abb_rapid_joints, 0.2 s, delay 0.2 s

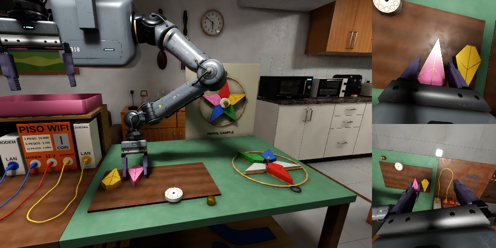R joints 120 4 -114 96 -62 26 -22, 458 36 377, 2 6 -100, 42 -91 -4, 94. L joints 46 45 -124 121 21 -76 -79, 266 169 31, 47 6 -88, 13 -99 0, 65. Torso joints 721. Base. Camera 885 326 396, -96 6 -27, 6 100 0
T_ROB_R: MoveAbsJ [120.0,4.2,-113.6,95.6,-62.2,26.3,-22.1], vmax, fine, tool0;
T_ROB_R: g_MoveTo 94.0;
T_ROB_L: MoveAbsJ [46.4,44.5,-124.5,120.5,20.9,-75.5,-79.4], vmax, fine, tool0;
T_ROB_L: g_MoveTo 65.3;
Set_torso [720.8];
Set_base [0.0,0.0,0.0];

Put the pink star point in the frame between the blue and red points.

T_ROB_L: MoveAbsJ [46.3,44.4,-124.4,120.2,20.8,-75.4,-79.3], vmax, fine, tool0;
T_ROB_L: g_MoveTo 61.3;
Set_base [0.2,-0.1,0.0];
